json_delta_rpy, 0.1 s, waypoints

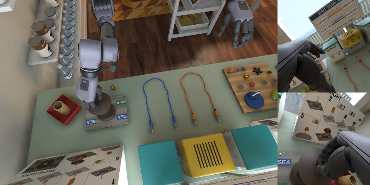R 519 -327 171, 0 0 -100, 86 -50 0, 19, tips 15 30 124, 22 64 125, 5 64 125, -12 42 56, -28 39 51. L 395 265 267, 38 -9 -92, -92 -2 -38, 96, tips 15 12 123, 26 -105 124, 5 -106 125, -16 -106 122, -40 -102 103. Base. Camera 779 -176 740, -42 5 -91, 19 98 -4

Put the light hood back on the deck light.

{"right": {"position": {"x": -0.1, "y": 0.1, "z": -3.6}, "rotation": {"roll": 0.0, "pitch": 0.2, "yaw": -0.6}, "grip": 0.05, "thumb": {"thumb_x": 2.9, "thumb_y": 24.0, "thumb_z": -8.8}, "index": {"index_x": -1.0, "index_y": -12.7, "index_z": -4.1}, "middle": {"middle_x": 0.0, "middle_y": -11.5, "middle_z": -4.9}, "ring": {"ring_x": 0.3, "ring_y": -1.3, "ring_z": 1.4}, "little": {"little_x": 0.3, "little_y": -0.3, "little_z": 0.8}}, "left": {"position": {"x": -0.1, "y": -0.4, "z": -0.6}, "rotation": {"roll": 0.0, "pitch": 0.8, "yaw": -0.2}}, "base": {"forward": -0.1, "left": -0.1, "turn_left": 0.0}}
